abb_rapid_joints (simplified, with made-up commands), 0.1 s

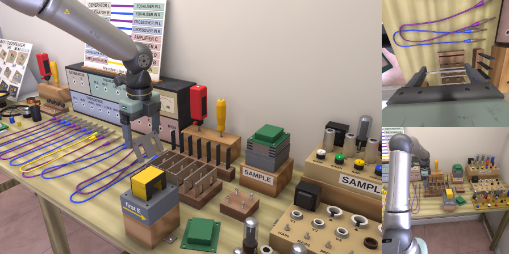R joints 8 36 -7 92 8 53 -108, 588 -110 138, 0 5 -100, 100 0 0, 95. Torso joints 514. Camera 22 -727 539, 72 56 -41, 61 -79 -3
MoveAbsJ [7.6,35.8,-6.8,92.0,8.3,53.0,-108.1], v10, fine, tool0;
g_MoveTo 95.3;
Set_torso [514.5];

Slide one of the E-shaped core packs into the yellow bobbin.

MoveAbsJ [1.6,34.1,-11.9,95.4,0.5,49.9,-101.6], v300, fine, tool0;
g_MoveTo 85.2;
